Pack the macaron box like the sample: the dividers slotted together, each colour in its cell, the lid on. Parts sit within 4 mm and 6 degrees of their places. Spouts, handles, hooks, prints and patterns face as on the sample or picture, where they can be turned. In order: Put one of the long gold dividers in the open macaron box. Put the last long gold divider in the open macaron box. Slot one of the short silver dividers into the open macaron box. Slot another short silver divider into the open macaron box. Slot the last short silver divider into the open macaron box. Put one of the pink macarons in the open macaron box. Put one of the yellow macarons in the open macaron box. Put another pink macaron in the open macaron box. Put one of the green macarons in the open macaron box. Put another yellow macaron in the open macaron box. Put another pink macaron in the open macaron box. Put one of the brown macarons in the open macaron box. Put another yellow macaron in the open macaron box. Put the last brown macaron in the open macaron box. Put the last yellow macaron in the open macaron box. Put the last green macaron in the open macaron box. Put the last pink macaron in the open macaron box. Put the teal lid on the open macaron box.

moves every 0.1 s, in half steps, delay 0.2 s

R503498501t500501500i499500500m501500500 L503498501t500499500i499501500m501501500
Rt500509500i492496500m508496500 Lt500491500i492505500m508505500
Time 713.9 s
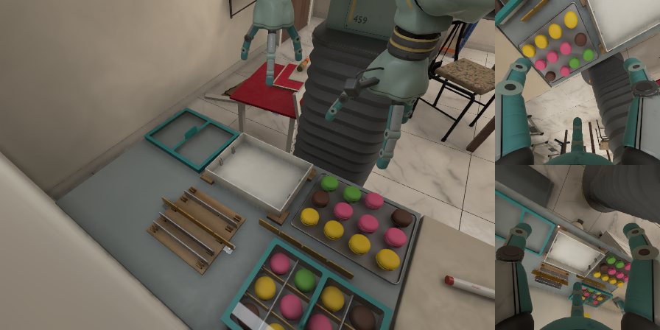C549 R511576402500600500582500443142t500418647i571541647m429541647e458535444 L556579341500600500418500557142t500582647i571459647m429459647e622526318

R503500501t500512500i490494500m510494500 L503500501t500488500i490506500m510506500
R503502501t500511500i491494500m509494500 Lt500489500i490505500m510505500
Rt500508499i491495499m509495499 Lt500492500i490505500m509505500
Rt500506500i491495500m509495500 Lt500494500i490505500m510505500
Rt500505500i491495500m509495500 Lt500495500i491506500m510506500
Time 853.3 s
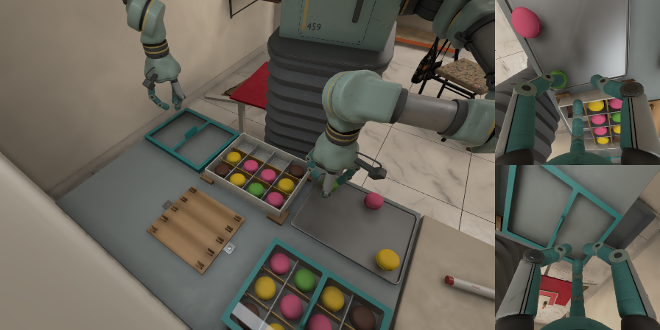C549 R440608407500600500420500560021t500481647i516509646m484509647e417538472 L546618334504600501466503406048t500532647i528484646m472484647e615558321

L578498388499500503500
L578498390500500504500
L572500396500500504500
L566500407
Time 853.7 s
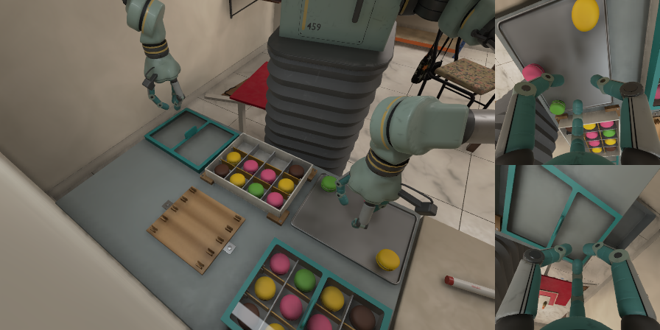C549 R440608407500600500420500560021t500481647i516509646m484509647e417538473 L557618318503600501466501406048t500532647i528484646m472484647e626555323

L548508433497500503500
L531516457
L515518482
L506514493
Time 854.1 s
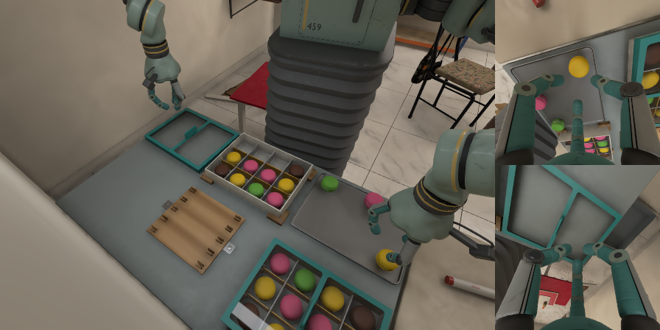C549 R440608407500600500420500560021t500481647i516509646m484509647e417538473 L569618301500600501466501406048t500532647i528484646m472484647e635553325

hold
hold
hold
hold
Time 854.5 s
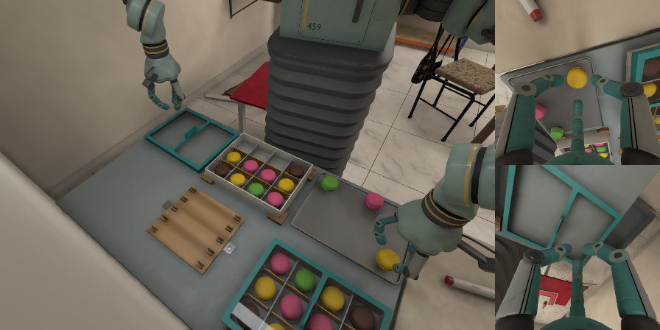C549 R440608407500600500420500560021t500481647i516509646m484509647e417538473 L570621299500600500466500406048t500532647i528484646m472484647e636555325

L501506502
L499516503
L499528503
L501534502
L503534501
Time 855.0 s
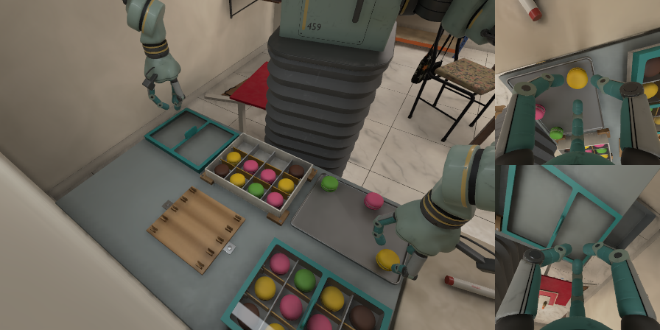C549 R440608407500600500420500560021t500481647i516509646m484509647e417538473 L570623299500600500466500406048t500532647i528484646m472484647e635556325

L503530503
L501520502
L501512502
hold
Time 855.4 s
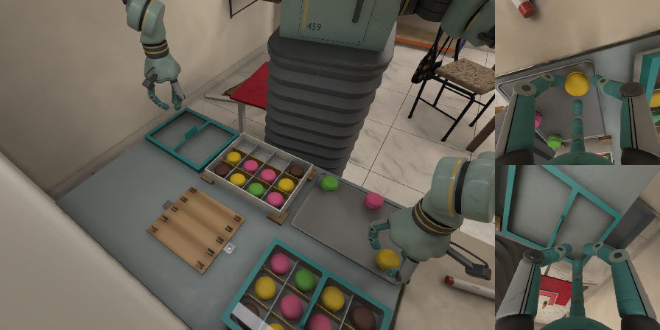C549 R440608407500600500420500560021t500481647i516509646m484509647e417538473 L570628299500600500466500406048t500532647i528484646m472484647e635559326

hold
hold
Lt500495500i496502500m504502500
hold
Lt500495500i496502500m504502500
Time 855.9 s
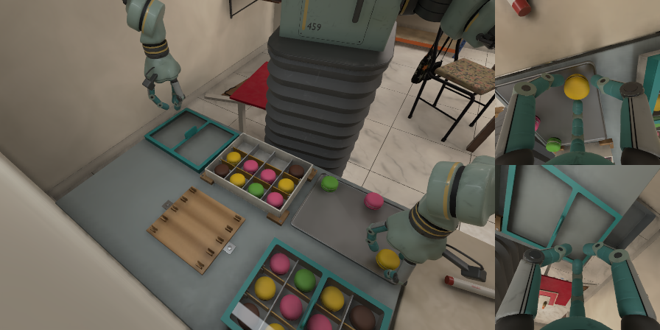C549 R440608407500600500420500560021t500481647i516509646m484509647e417538473 L570630299500600500466500406048t500532647i528484646m472484647e634560326

Lt500495500i496502500m504502500
Lt500495500i496502500m505502500
Lt500498499i497501499m503502499
Lt500497498i496502498m504503498
hold
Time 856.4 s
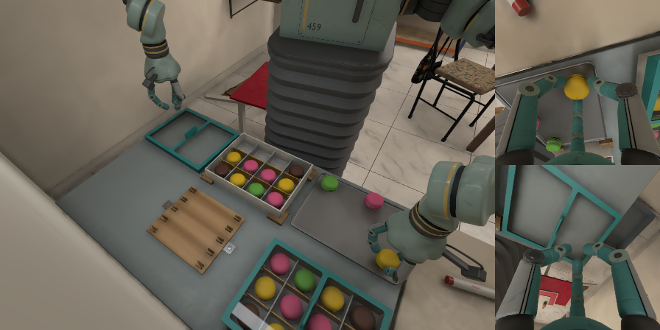C549 R440608407500600500420500560021t500481647i516509646m484509647e417538473 L570630299500600500466500406038t500525647i524486647m476486647e634560326

L503492503m504502498
L503478503
L500456504
L497428510
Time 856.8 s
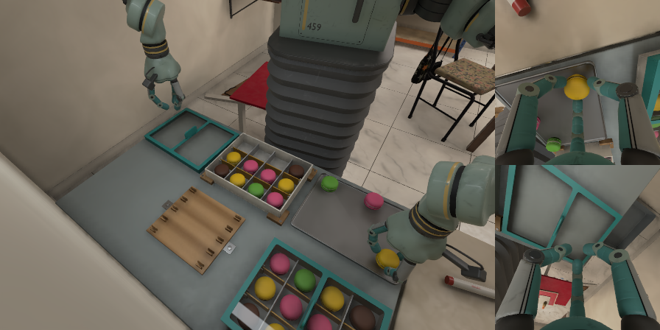C549 R440608407500600500420500560021t500481647i516509646m484509647e417538473 L570630299500600500466500406038t500526646i524486646m476487647e634560326

L483420528500502500500
L463430554500506500500
L442456584502510499500e461492487
L427478602502512499500e441510486
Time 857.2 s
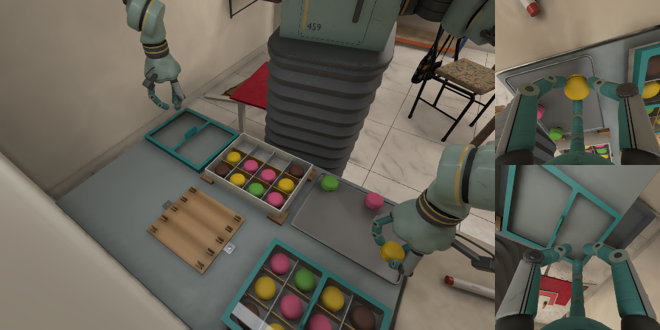C549 R440608407500600500420500560021t500481647i516509646m484509647e417538473 L569621300500600500466499406038t500526646i524486646m476487646e635554325

L422492610500512500500
L419498614500512500500
L420498613500512500500
L420498613502512499500
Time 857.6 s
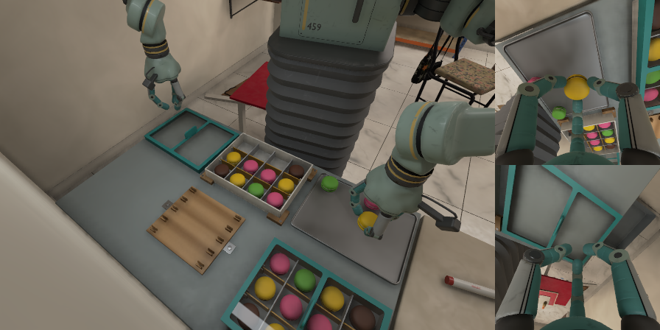C549 R440608407500600500420500560021t500481647i516509646m484509647e417538473 L556615318500600500459500409038t500526646i524486646m476487646e624555322

L420498613500512500500
L420498613501512502500
L420498613501512502500
L420498613503512501500
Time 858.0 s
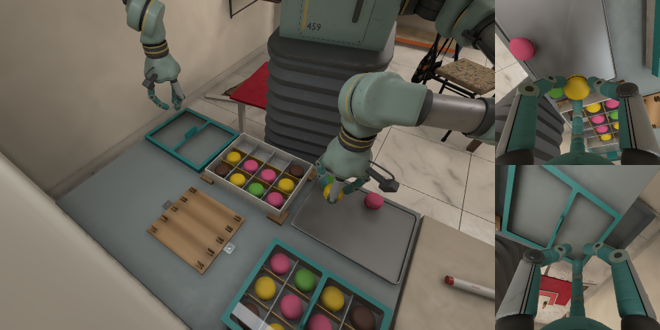C549 R440608407500600500420500560021t500481647i516509646m484509647e417538473 L543615334501600500454500411038t500526646i524486646m476487646e612557321

L422498612500512500500
L422500610500512500500
L432512598501510502500
L448532577501508502500
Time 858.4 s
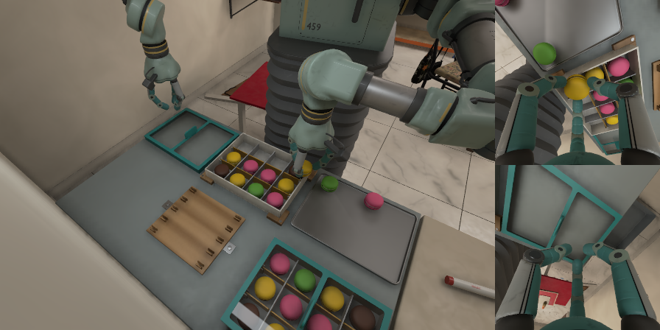C549 R440608407500600500420500560021t500481647i516509646m484509647e417538472 L529615353500600500448500415038t500526646i524486646m476487646e592560322

L469548550
L486554525
L496544508
L501530502
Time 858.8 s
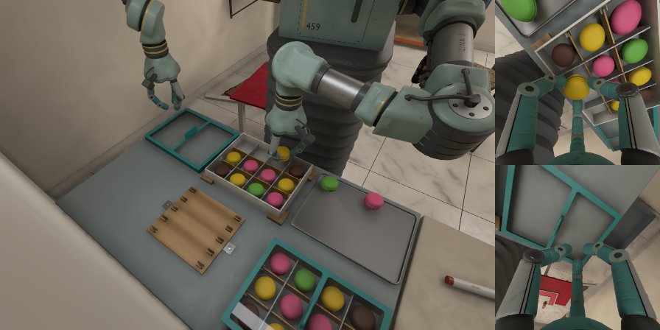C549 R440608407500600500420500560021t500481647i516509646m484509647e417538472 L518620367500600500443500418038t500526646i524486646m476487646e576564327

L503514501
hold
Lt500499500i498501500m502501500
L503498501t500501500i499500500m501500500
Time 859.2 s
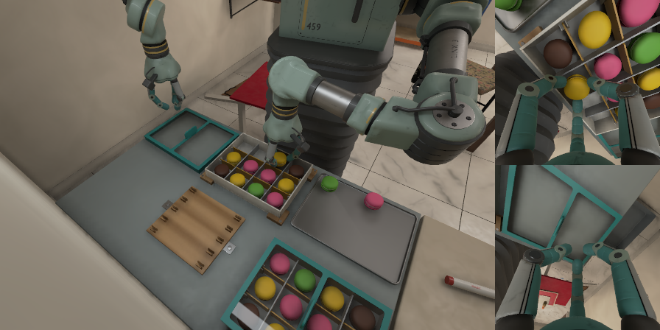C549 R440608407500600500420500560021t500481647i516509646m484509647e417538472 L518626368500600500443500418038t500526646i524486646m476487646e576568329

Lt500502500i501499500m499499500
Lt500503500i502499500m498499500
hold
Lm498499500
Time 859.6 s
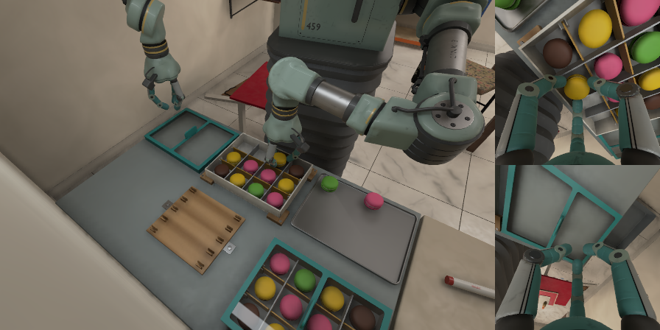C549 R440608407500600500420500560021t500481647i516509646m484509647e417538472 L517627368500600500443500418040t500527646i525486647m476486647e576569329

hold
hold
hold
hold
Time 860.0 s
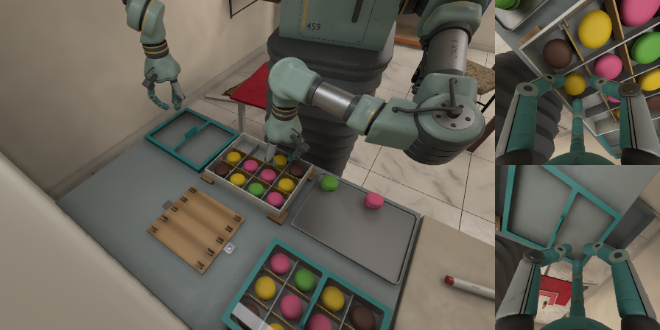C549 R440608407500600500420500560021t500481647i516509646m484509647e417538472 L517627368500600500443500418043t500529647i526485647m474485646e576569329

L503486503m499499500
L508476504
L520470514505500496500t500501500m500500499e503494497
L537476525510500492500m501500500
L552486536515500488500t500501500m500500501
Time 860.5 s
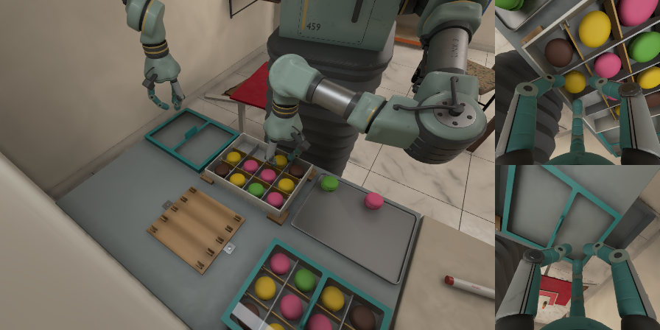C549 R440608407500600500420500560021t500481647i516509646m484509647e417538472 L518624368500600500443500418044t500529647i526485647m473485646e576568329

L557496539517500487500m500500501
L545510530514500491500
L529520519509500495500
L514522508
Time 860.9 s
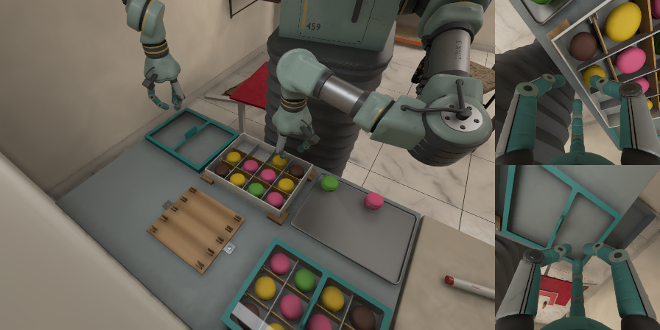C549 R440608407500600500420500560021t500481647i516509646m484509647e417538472 L526623374506599508444510418044t500530647i526485647m474485647e578569328

L505516502
hold
hold
L499500498t500501500
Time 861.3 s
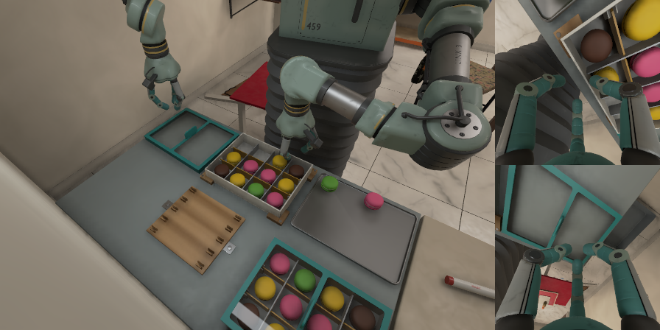C549 R440608407500600500420500560021t500481647i516509646m484509647e417538472 L528626376507599511444513418044t500530646i526485647m474485647e581572329

L499498496
L495498493
L495498493
hold
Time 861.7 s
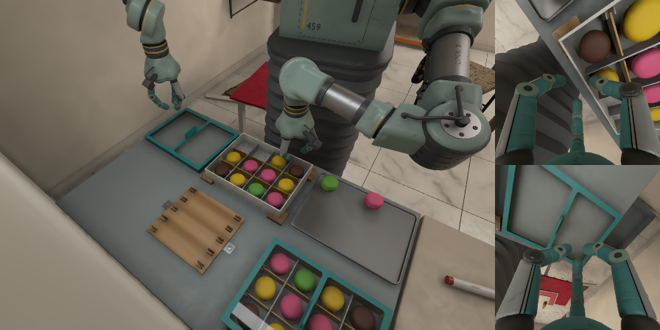C549 R440608407500600500420500560021t500481647i516509646m484509647e417538472 L527626375507599511444513418044t500530646i526485647m474485647e580572329

L500496500
L503492501
L503488501
hold
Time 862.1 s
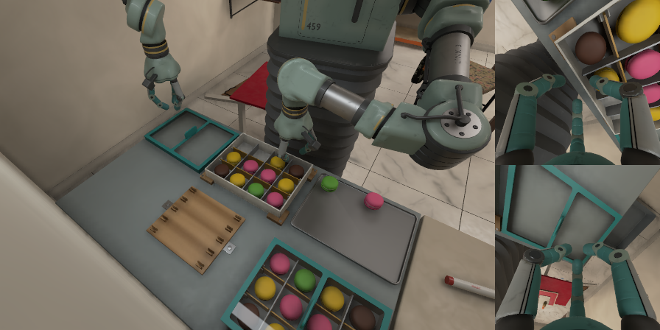C549 R440608407500600500420500560021t500481647i516509646m484509647e417538472 L527626374507599511444513418044t500530646i526485647m474485647e580572329

hold
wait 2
L504488500
L506476498
L517460487498500501500
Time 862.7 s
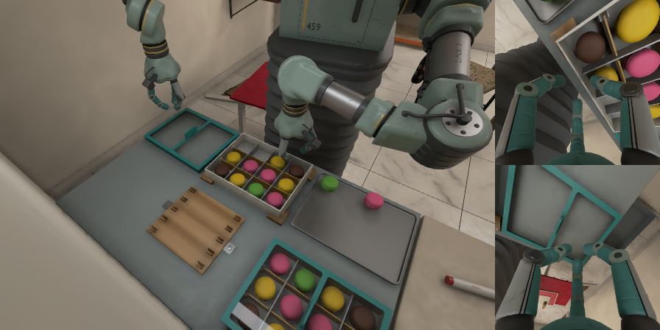C549 R440608407500600500420500560021t500481647i516509646m484509647e417538472 L527625374507599511444513418045t500531646i526485647m474485647e580571328

L530456472497500503500t500501500i502499500m499499500
L551464449493500505500
L570480431492500507500t500501500
L583492418490500508500
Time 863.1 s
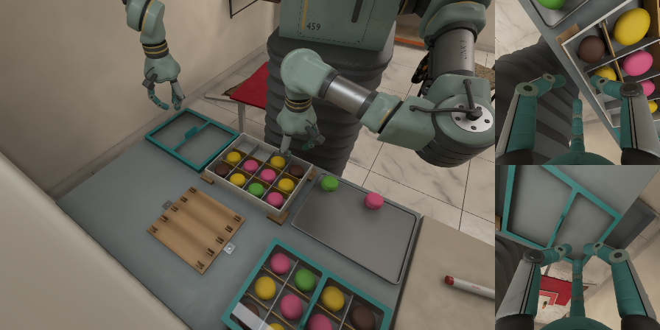C549 R440608407500600500420500560021t500481647i516509646m484509647e417538472 L528620372507599510444512418045t500531646i526485647m474485647e582567327

L586498415490502508500
L577500420489502506500
L565502433489500506500
L545510454
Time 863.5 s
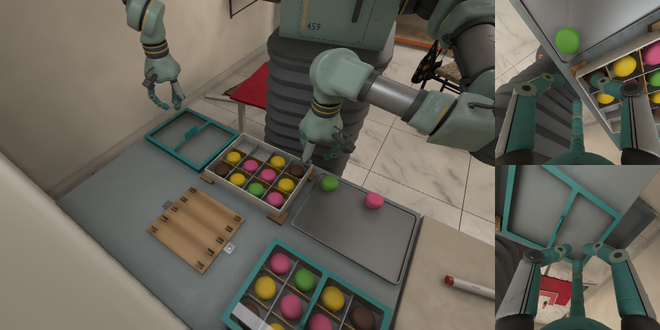C549 R440608407500600500420500560021t500481647i516509646m484509647e417538472 L541618359503600505443506418048t500532646i528484647m473484647e600563322

L529518474
L515518488
L507512495
hold
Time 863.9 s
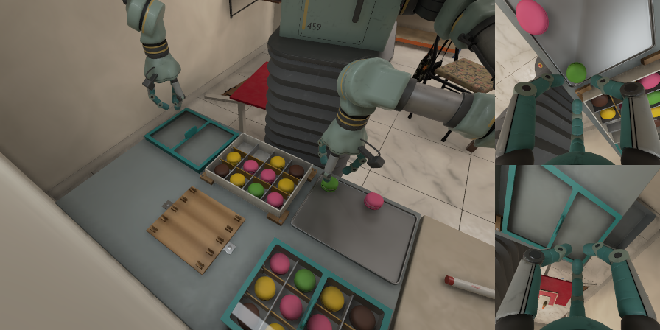C549 R440608407500600500420500560021t500481647i516509646m484509647e417538473 L549619350500600500443500418048t500532646i528484647m473484647e614561322

hold
hold
L503506503
L503516501
L503528501
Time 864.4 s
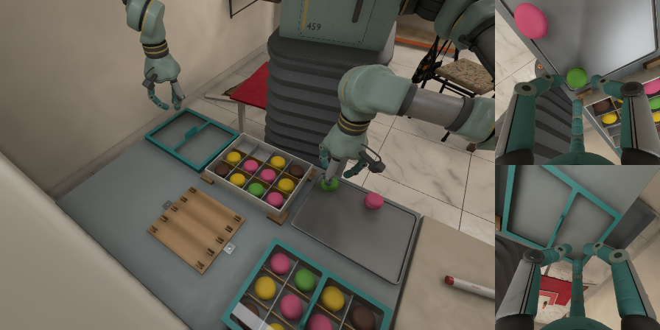C549 R440608407500600500420500560021t500481647i516509646m484509647e417538472 L550621349500600500443500418048t500532646i528484647m473484647e615562322

L502534499
L503534501
L503530501
L503522503
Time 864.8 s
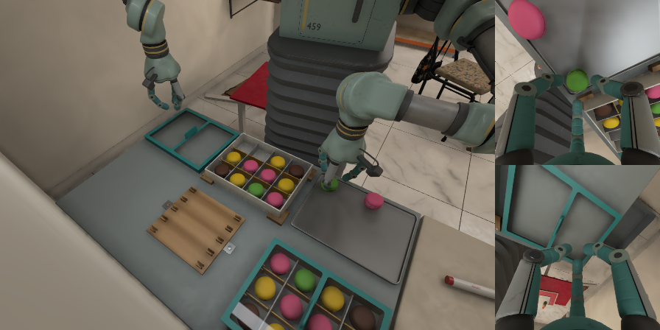C549 R440608407500600500420500560021t500481647i516509646m484509647e417538472 L550626349500600500443500418048t500532646i528484647m473484647e615565323

L503512501
hold
hold
L503498501
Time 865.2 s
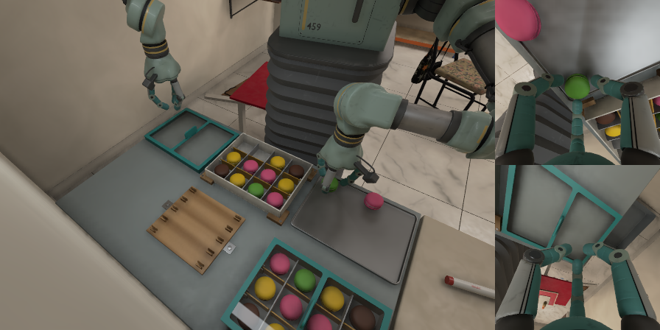C549 R440608407500600500420500560021t500481647i516509646m484509647e417538472 L550630349500600500443500418048t500532646i528484647m473484647e615567324

Lt500495500i495503500m505503500
hold
Lm505503500
Lt500496500i495503500m505503500
Lt500498499i497502498m504503498
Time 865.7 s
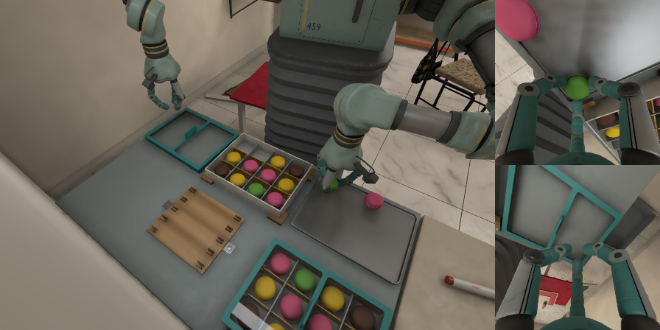C549 R440608407500600500420500560021t500481647i516509646m484509647e417538472 L550630349500600500443500418039t500527647i524486647m477486647e615567324

Lt500497499i495503498m505503498
L503492501
L503480501i496502499m504502498
L499456503
L494428507
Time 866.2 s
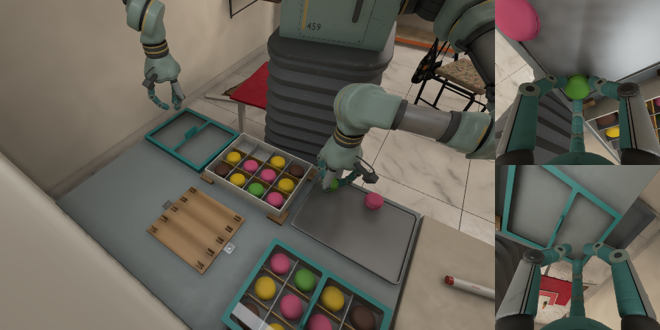C549 R440608407500600500420500560021t500481647i516509646m484509647e417538472 L550630349500600500443500418038t500527647i524487646m477487647e615567324

L473418519
L444430538e416476493
L415458557
L395480569
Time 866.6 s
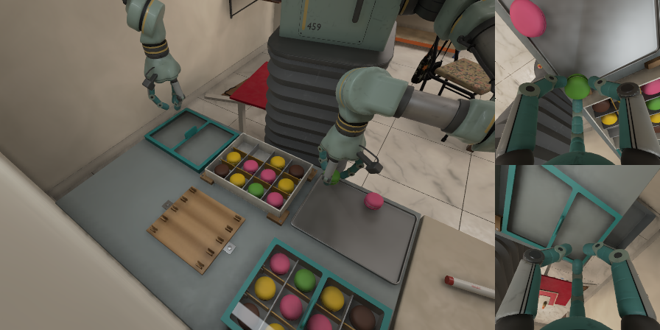C549 R440608407500600500420500560021t500481647i516509646m484509647e417538472 L548619351500600500443500418038t500527646i524487647m477487646e609560321

L387492574
L385496575
L387498574
L389500575
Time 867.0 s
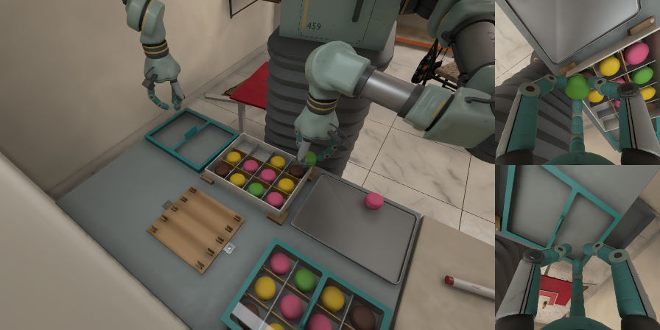C549 R440608407500600500420500560021t500481647i516509646m484509647e417538472 L530615361500600500443500418038t500527646i524487647m477487646e585561324

L401512567
L421532553
L451548533
L477554517
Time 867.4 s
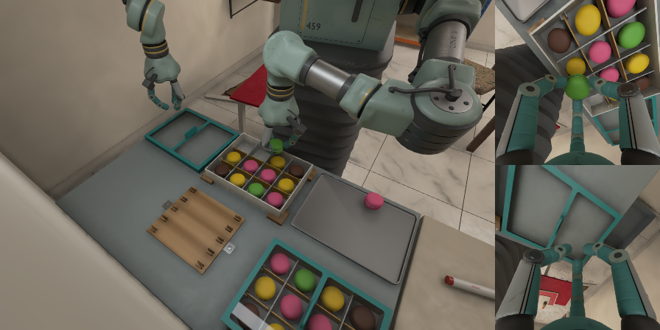C549 R440608407500600500420500560021t500481647i516509646m484509647e417538472 L513616372501600500443501418038t500527646i524487647m477487646e568562330

L494544507
L503530501e501508502
L504514500
hold
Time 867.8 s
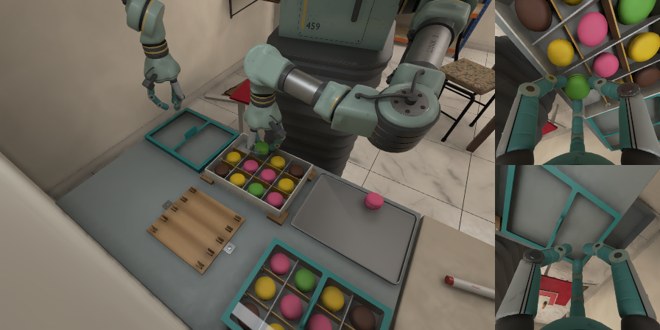C549 R440608407500600500420500560021t500481647i516509646m484509647e417538472 L506624376501600500443501418038t500527646i524487647m477487646e562568335

Lt500498499i498501499m502501499
Lt500501500i499500500m501500500
L503498501t500502500i501499500m499499500
Lt500503500i503499500m497499500
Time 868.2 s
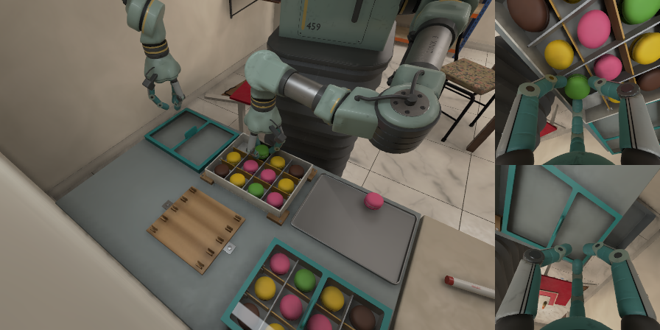C549 R440608407500600500420500560021t500481647i516509646m484509647e417538472 L506626376500600500443500418038t500527646i524487647m477487647e562567335

Li502499500m498499500
Lt500501500
hold
hold
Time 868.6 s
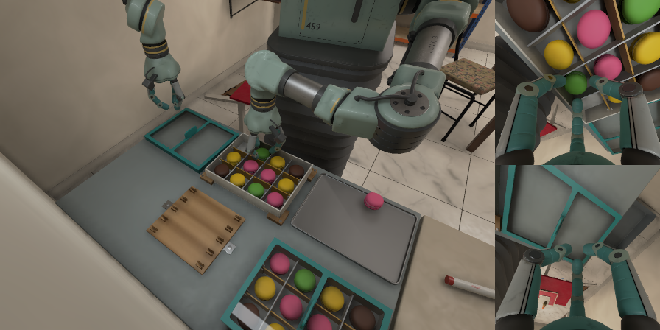C549 R440608407500600500420500560021t500481647i516509646m484509647e417538472 L506627376500600500443500418043t500530646i526486647m475486647e562567335

L503484501
L506470500
L522452490m499499500
L547446476t500502500i502499500m497498500
L579458455
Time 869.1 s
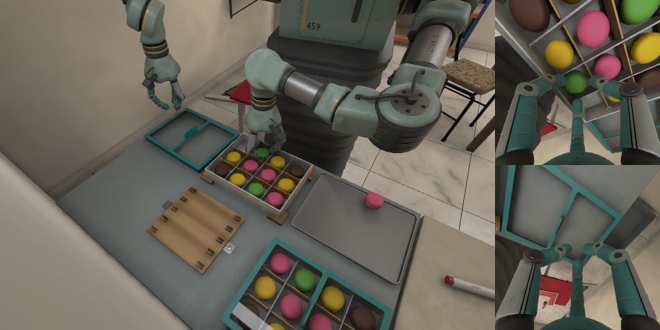C549 R440608407500600500420500560021t500481647i516509646m484509647e417538472 L506625376500600500443500418043t500530646i526486647m475486647e562566334

L605476439i501499500
L622492431
L627496427
L627498427
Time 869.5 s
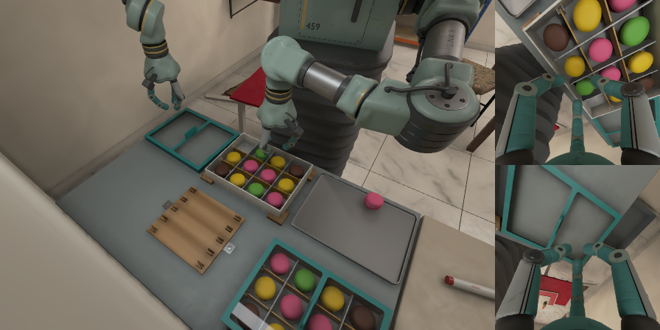C549 R440608407500600500420500560021t500481647i516509646m484509647e417538472 L516618370500600500443500418048t500532646i528485647m472484647e573561328

L625498428
L625498428
L625498430
L627498429
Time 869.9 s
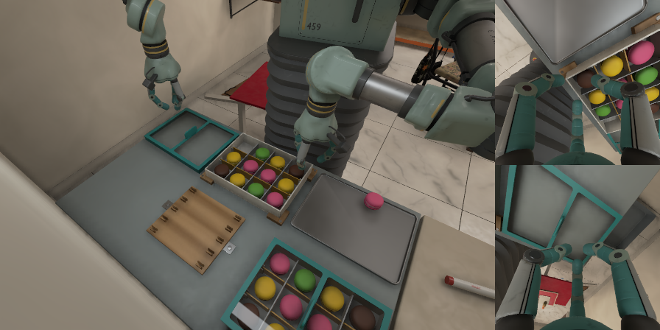C549 R440608407500600500420500560021t500481647i516509646m484509647e417538472 L537618358500600500443500418048t500532646i527484647m472484647e598559321

L627498429
L621498429
L610500435
L586508451
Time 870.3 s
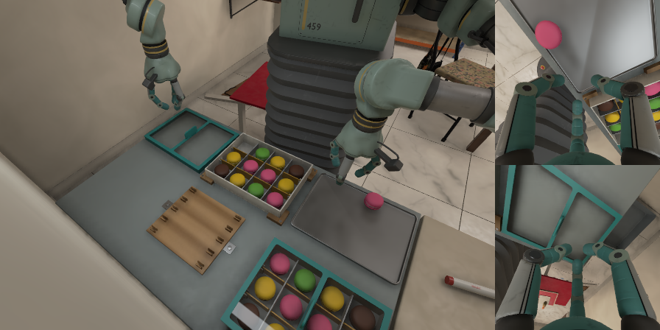C549 R440608407500600500420500560021t500481647i516509646m484509647e417538473 L561618344500600500443500418048t500532646i527484647m472484647e632554324

L558518468
L530520484
L512514493
L504506499
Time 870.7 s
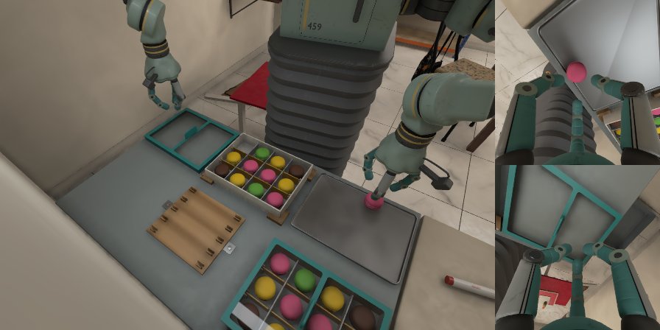C549 R440608407500600500420500560021t500481647i516509646m484509647e417538473 L575619336500600501443500418048t500532646i527484647m472484647e644552328

hold
hold
hold
L499500503498508501500
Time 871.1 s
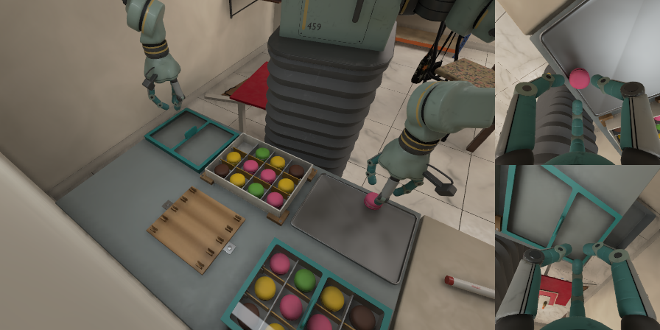C549 R440608407500600500420500560021t500481647i516509646m484509647e417538472 L576621335500600500443500418048t500532646i527484647m472484647e646553329

L495506504498516501500
L493516503500518500500
L493526503500512500500
L496534501
L499538503
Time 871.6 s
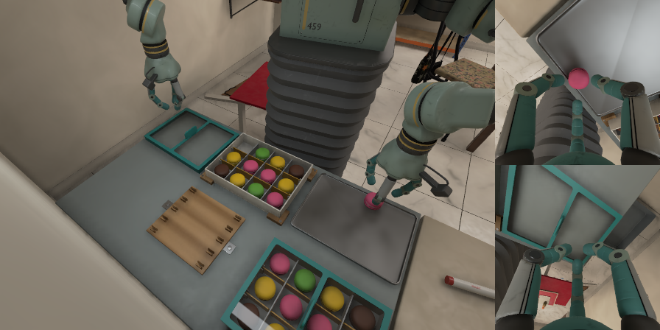C549 R440608407500600500420500560021t500481647i516509646m484509647e417538472 L575622336500600500438500422048t500532646i527484647m472484647e645554329

L503532501
L503522503
hold
hold
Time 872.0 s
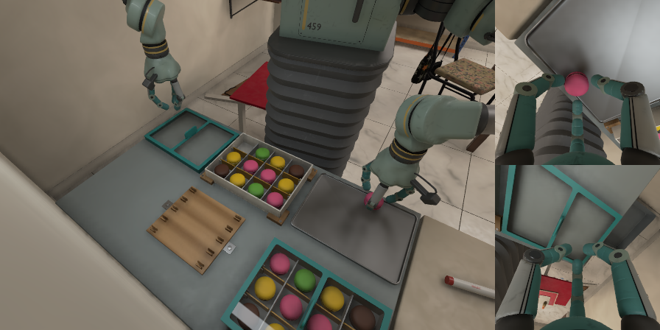C549 R440608407500600500420500560021t500481647i516509646m484509647e417538472 L574629336500600500436500423048t500532646i527484647m472484647e643558329

hold
Lt500496500i496502500m504502500
Lt500495500i495502500m504503500
Lt500495500i495502500m504503500
Lt500495500i495503500m504503500
